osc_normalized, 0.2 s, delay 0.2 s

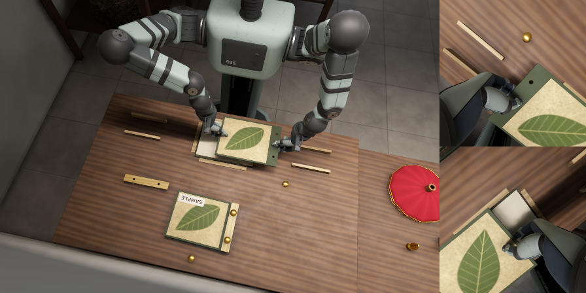R 336 -15 65, 0 80 -60, 1 -60 -80, 0, tips 13 32 104, 13 50 105, 6 38 52, -8 36 47. L 338 172 67, 1 -81 -59, 0 -59 81, 3, tips 12 -33 104, 20 -50 105, 5 -48 106, -8 -36 47. Base. Camera 802 45 1020, -40 -6 -91, -21 98 2

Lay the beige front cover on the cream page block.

[-0.004, -0.153, -0.040, 0.000, 0.000, 0.000, 1.00, 0.000, 0.000, 0.000, 0.000, 0.000, 0.000, 0.000, 0.000, 0.000, 0.000, 0.000, 0.000, -0.004, -0.158, -0.038, 0.000, 0.000, 0.000, 1.00, 0.000, 0.000, 0.000, 0.000, 0.000, 0.000, 0.000, 0.000, 0.000, 0.000, 0.000, 0.000, 0.000, 0.000, 0.000]
